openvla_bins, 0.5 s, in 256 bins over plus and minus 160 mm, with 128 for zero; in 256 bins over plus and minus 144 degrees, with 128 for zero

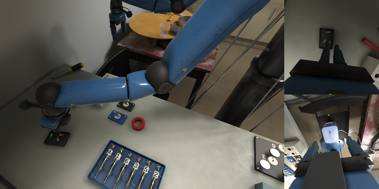R -138 -370 888, 0 65 76, 42 -68 59, 94. L -333 127 581, -34 56 76, 22 -74 64, 17. Base. Camera 606, 0 -65 -76

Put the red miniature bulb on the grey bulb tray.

128 128 128 128 128 128 255 143 115 117 128 128 128 46 128 128 128
